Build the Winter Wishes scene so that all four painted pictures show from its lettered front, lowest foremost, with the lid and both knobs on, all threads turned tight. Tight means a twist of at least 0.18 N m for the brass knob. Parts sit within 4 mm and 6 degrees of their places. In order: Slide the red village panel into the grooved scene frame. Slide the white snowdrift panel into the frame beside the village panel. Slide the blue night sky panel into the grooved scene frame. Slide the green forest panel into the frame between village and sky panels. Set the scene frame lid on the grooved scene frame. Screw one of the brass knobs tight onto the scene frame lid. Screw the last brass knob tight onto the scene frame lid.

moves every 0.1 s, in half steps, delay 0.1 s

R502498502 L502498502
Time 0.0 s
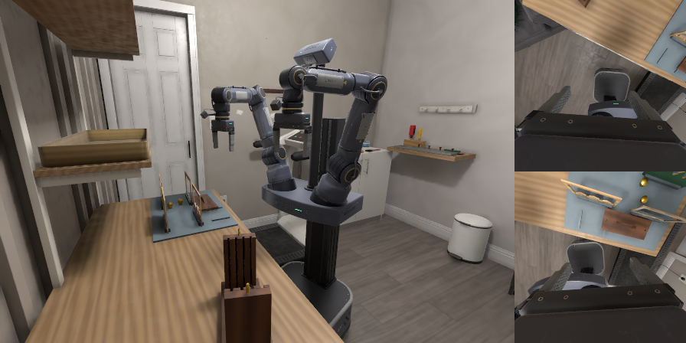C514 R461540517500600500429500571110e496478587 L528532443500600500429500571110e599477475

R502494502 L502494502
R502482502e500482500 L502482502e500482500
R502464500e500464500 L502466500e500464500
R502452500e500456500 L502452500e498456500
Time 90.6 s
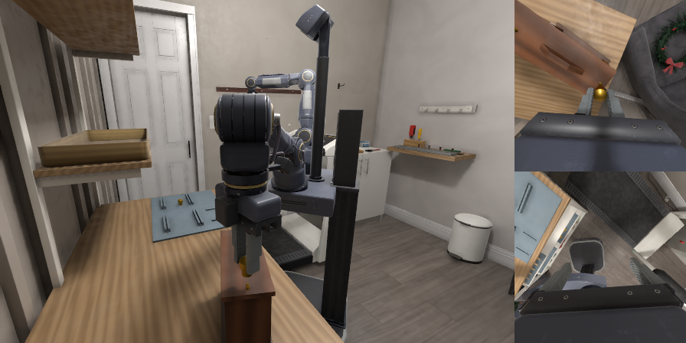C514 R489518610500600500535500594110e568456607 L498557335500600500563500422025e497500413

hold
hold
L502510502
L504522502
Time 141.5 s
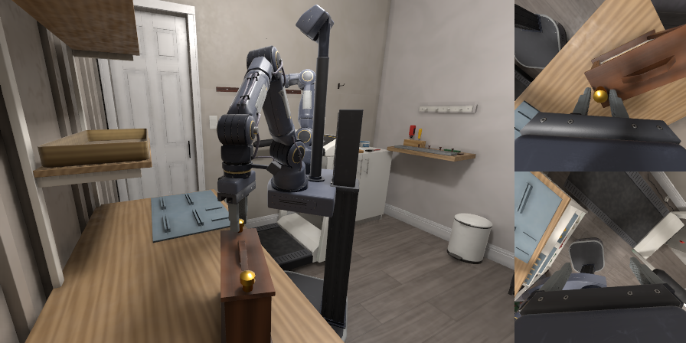C514 R489518610500600500535500594110e567456607 L490566382500600500485500401034e505463446

L502498500500388500500
L502498502500392500500
L502500502498432500500
hold
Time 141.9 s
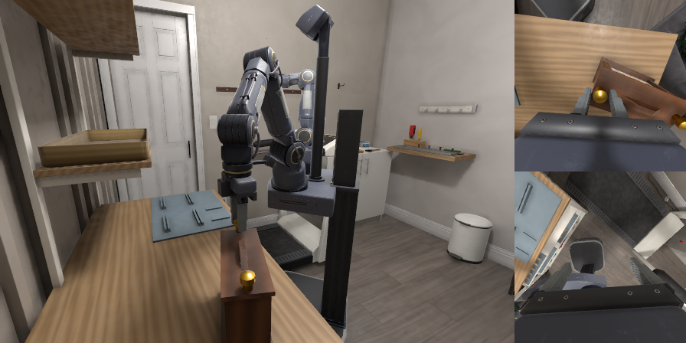C514 R489518610500600500535500594110e567456607 L490566383500600500558500419034e503464447

L502498500500496500500
L502498500500500500466
hold
hold
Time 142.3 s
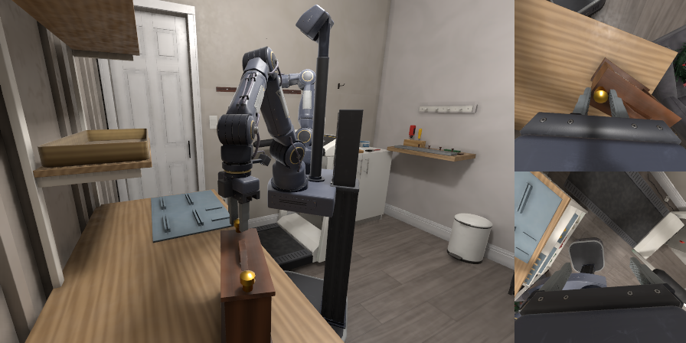C514 R489518610500600500535500594110e567456607 L490566382500600500562500422034e503464447

hold
hold
hold
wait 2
L502498502502546500500
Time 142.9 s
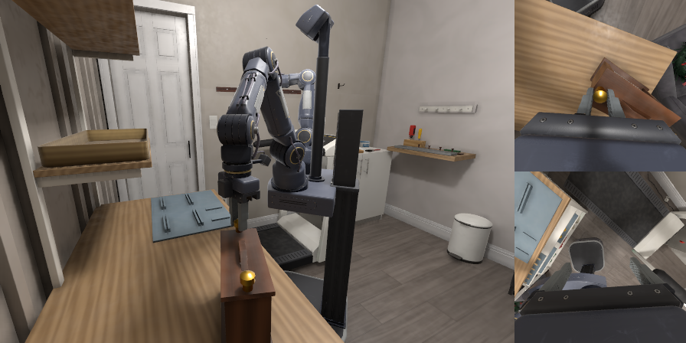C514 R489518610500600500535500594110e567456607 L490566382500600500562499421025e503464447

L502498502502592500500
L502498502500610500500
L502498502500612500500
L502498502502614500500
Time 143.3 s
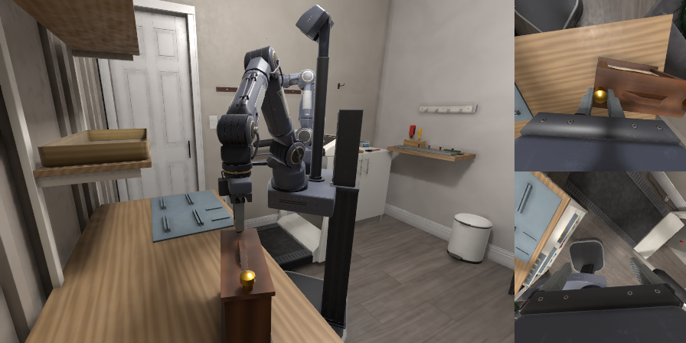C514 R489518610500600500535500594110e567456607 L490566382500600499503499400025e505463446

L502498502502616500500
L502498502500612500500
L502498500500612500500
L502498500502612500500
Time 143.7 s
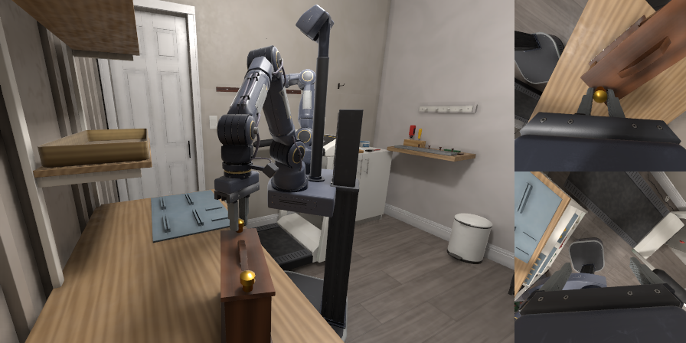C514 R489518610500600500535500594110e567456607 L490566383500600499428500431025e507463445

L502498500500614500500
L502498500500616500500
L500498500500614500500
L500498500500614500500
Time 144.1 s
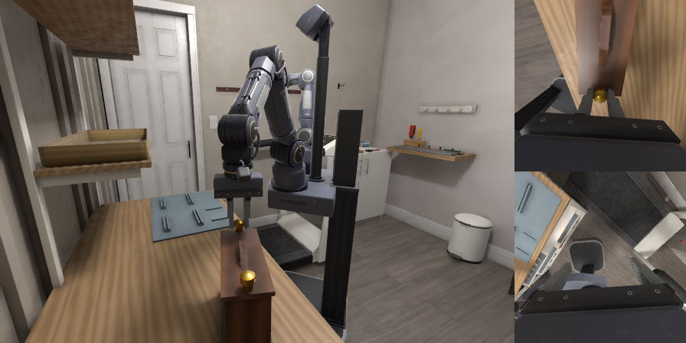C514 R489518610500600500535500594110e567456607 L490566383500600500400500507025e509463445

L500498500500614500500
L500498500500614500500
L500498500500616500500
L500498500500614500500
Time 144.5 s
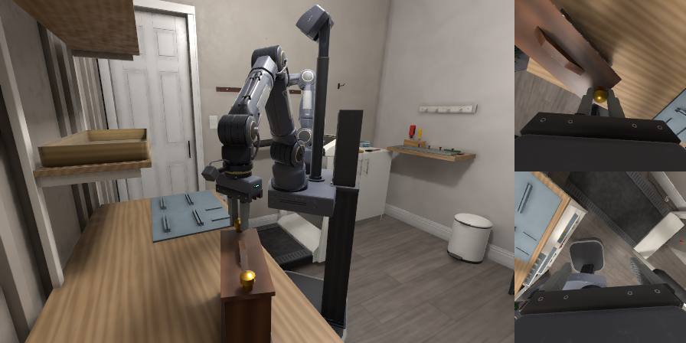C514 R489518610500600500535500594110e567456607 L490566383500600500438500578025e510463444

L500498500500614500500
L500498500500616500500
L500498502500616500500
L500498502500614500500
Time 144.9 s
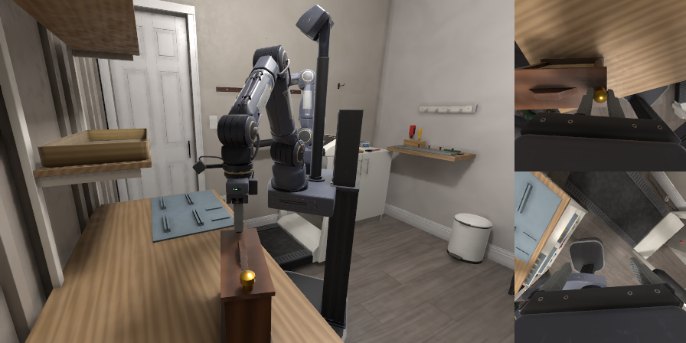C514 R489518610500600500535500594110e567456607 L490566382500600500517500599025e511463443

L500498502500612500500e514500497
L500498502500614500500
L500498502500614500500
L500498502500612500500
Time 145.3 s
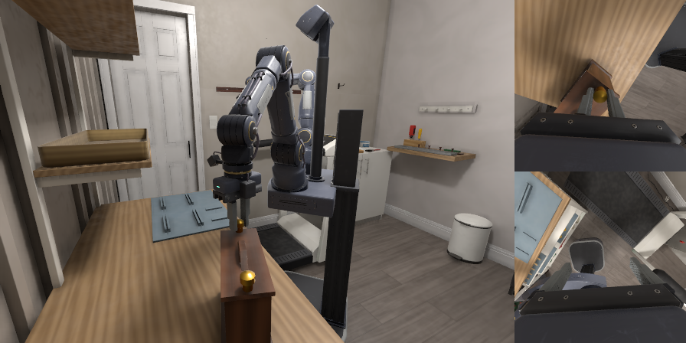C514 R489518610500600500535500594110e567456607 L490566382500600500584500554025e513463443

L500498502500606500510
L500498502500568500509
L500498502500526500500
hold
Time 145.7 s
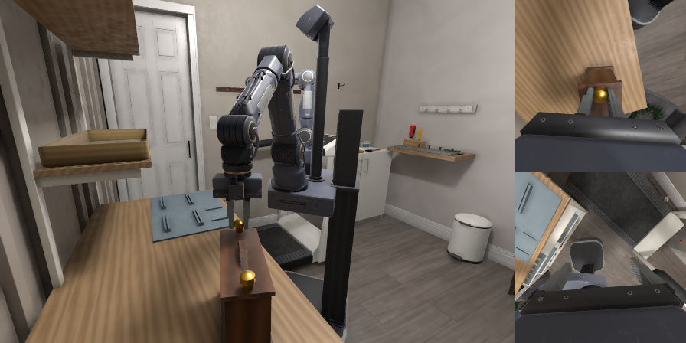C514 R489518610500600500535500594110e568456607 L490566382500600500600500496035e514463442

L504498500500492500500
L504498500500454500500
L502498502500412500500
L502500502500388500500
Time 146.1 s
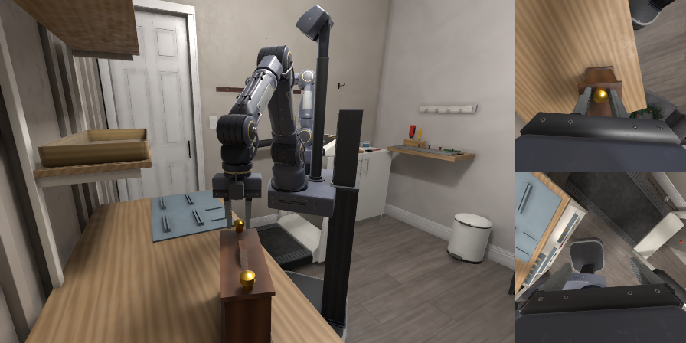C514 R489518610500600500535500594110e568456607 L490566382500600500598500518034e513463443

L502500502500388500500
L502498500500386500500
L502498500500388500500
L502498500500386500500
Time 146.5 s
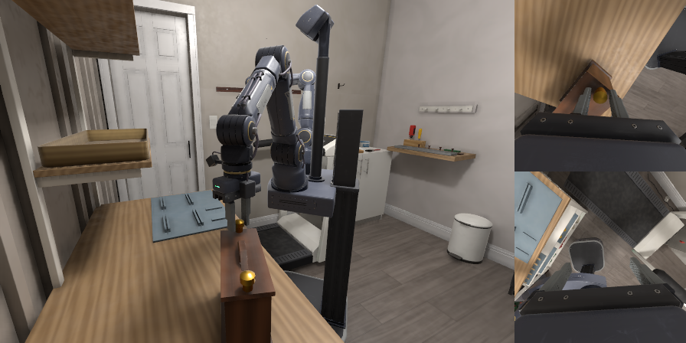C514 R489518610500600500535500594110e567456607 L490566382500600500553500585034e512463443

L502500502500388500500
L502500502500388500500
L502498502500386500500
L502498500500386500500
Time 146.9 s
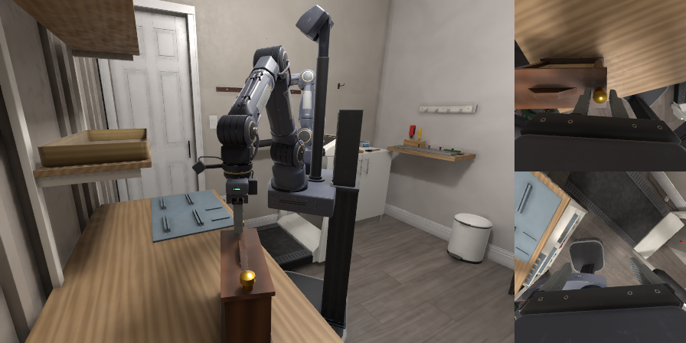C514 R489518610500600500535500594110e568456607 L490566383500600500473500596034e510463444

L502498500500386500500
L502498500500386500500
L502498502500388500500
L502500502500388500500
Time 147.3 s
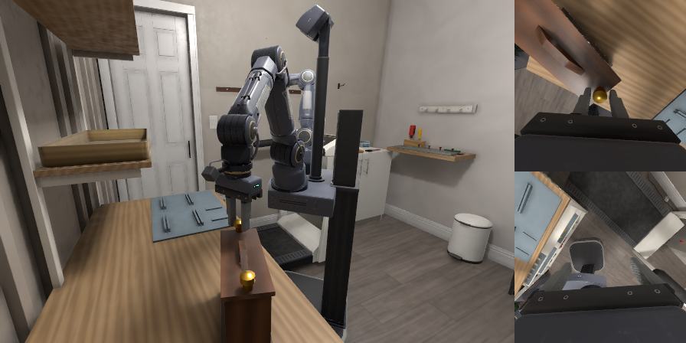C514 R489518610500600500535500594110e568456607 L490566382500600500411500545034e509463444

L502500500500386500500
L502498500500388500500e498498500
L502498502500388500500
L502498500498388500500
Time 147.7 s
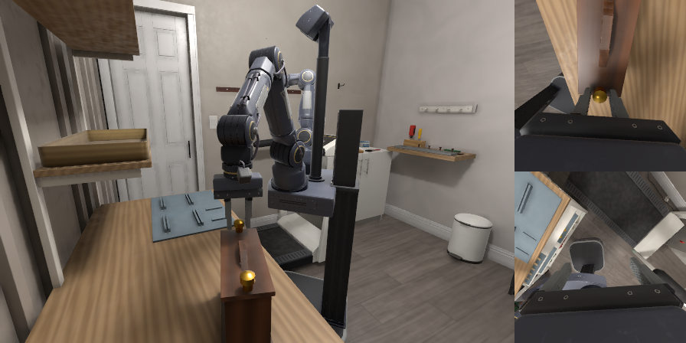C514 R489518610500600500535500594110e567456607 L490566382500600500407500464034e508463445

L500500502500386500500
L502498502500388500500
L502498500500388500500
L502498500500386500500
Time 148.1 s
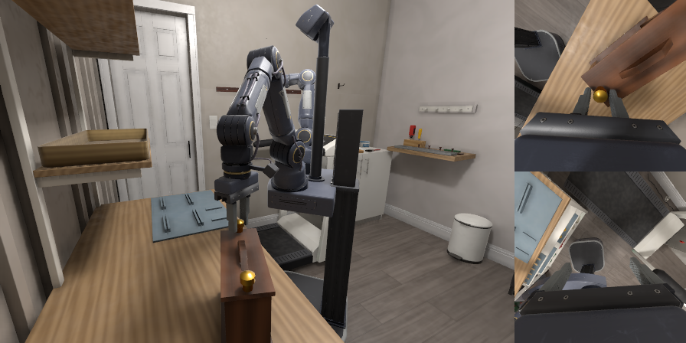C514 R489518610500600500535500594110e567456607 L490566383500600500465500406034e505463445

L502498500500386500500
L502498500498386500500
L502500500498394500500
L502500502500434500500
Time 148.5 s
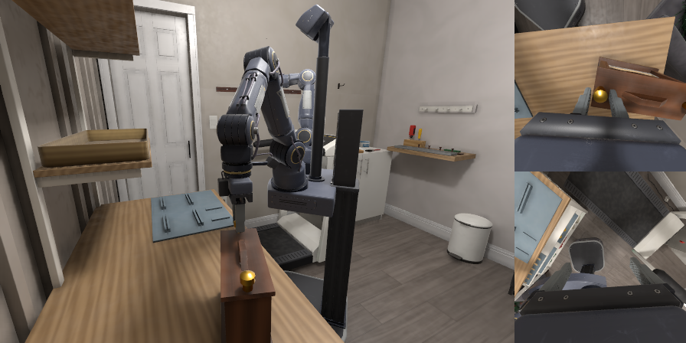C514 R489518610500600500535500594110e567456607 L490566382500600500545500411034e503464446

L502498502500476500500
hold
L502498500500500500466
hold
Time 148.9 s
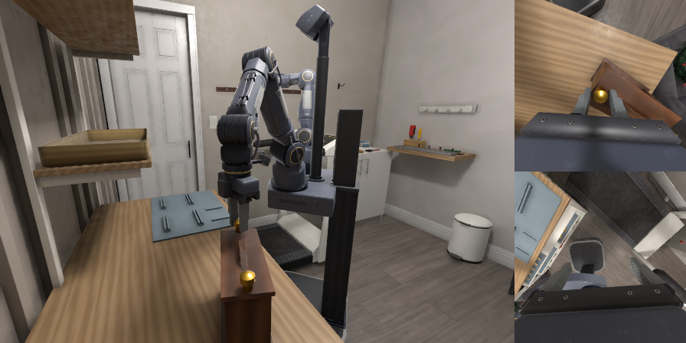C514 R489518610500600500535500594110e567456607 L490566383500600500562500421034e502464446

hold
hold
hold
hold
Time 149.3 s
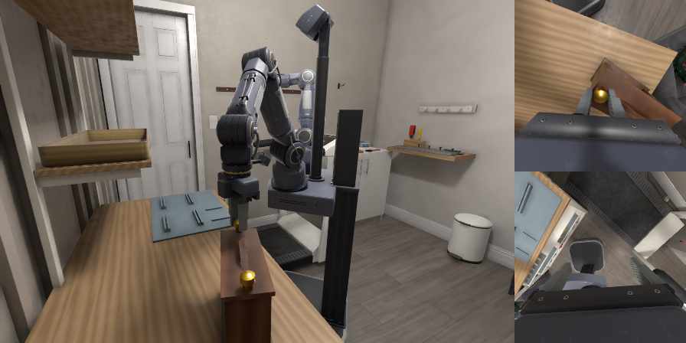C514 R489518610500600500535500594110e567456607 L490566382500600500562500421025e502464446

hold
hold
L502498502500546502500
L502498502500594502500
L502498502500614500500
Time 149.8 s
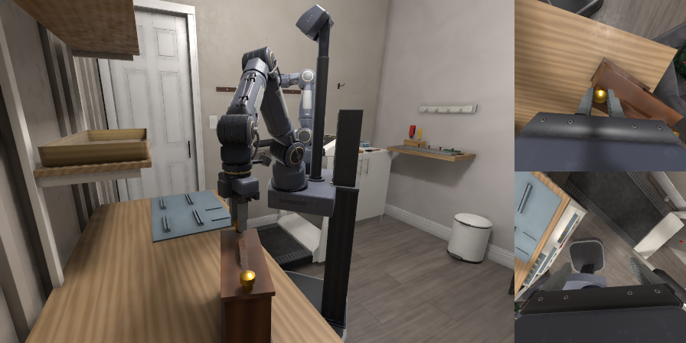C514 R489518610500600500535500594110e567456607 L490566382500600500542500409025e504464446

L502498502500612500500
L502498502500612500500
L502498502500612500500
L502498500500612500500
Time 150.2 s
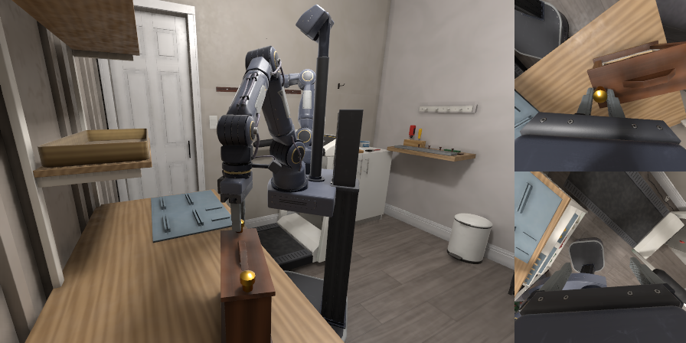C514 R489518610500600500535500594110e567456607 L490566383500600500461500408025e506463445

L502498500500612500500
L502498500500612500500
L502498500500614500500
L502498500500614500500
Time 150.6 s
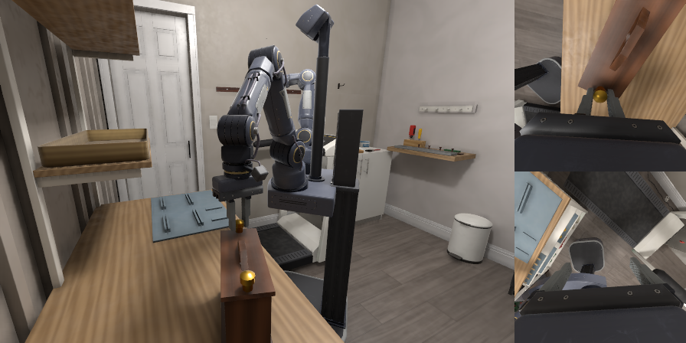C514 R489518610500600500535500594110e567456607 L490566383500600500406500465025e508463445

L500498500500616500500
L500498500500614500500
L500498500500612500500
L500498500500614500500
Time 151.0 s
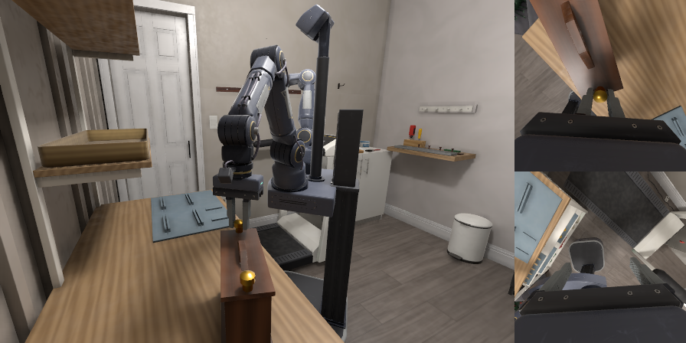C514 R489518610500600500535500594110e567456607 L490566383500600500412500547025e509463444

L500498500500612500500e512500495
L500498500500614500500
L500498500500614500500
L500498500500612500500
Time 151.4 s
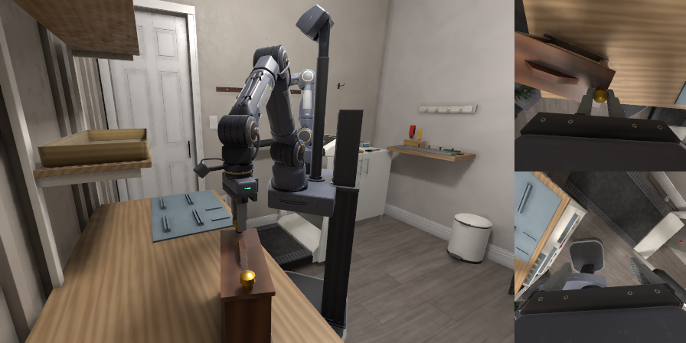C514 R489518610500600500535500594110e567456607 L490566383500600500476500597025e511463443

L500498502500612500500
L500498502500612500500
L500498502500612500500
L500498502500612500500
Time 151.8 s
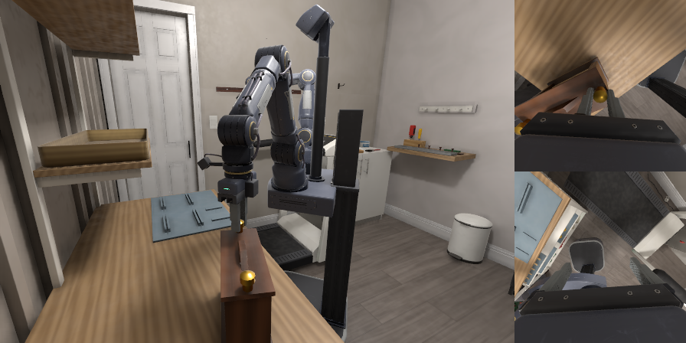C514 R489518610500600500535500594110e567456607 L490566382500600500556500583025e512463443

L500498502500612500500
L500498502500614500500
L500498502500606500510
L500498502500568500509
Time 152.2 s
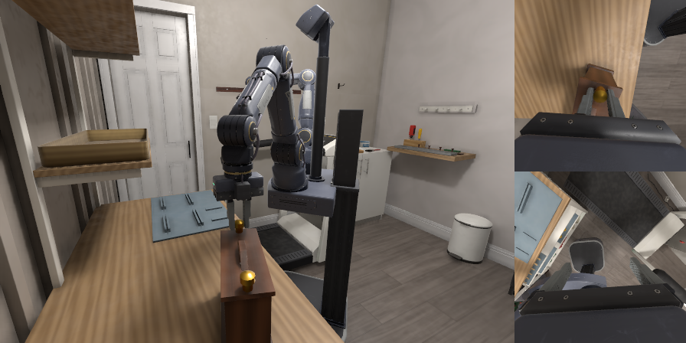C514 R489518610500600500535500594110e567456607 L490566382500600500599500515025e513463442

L500498502500524500500
hold
hold
hold
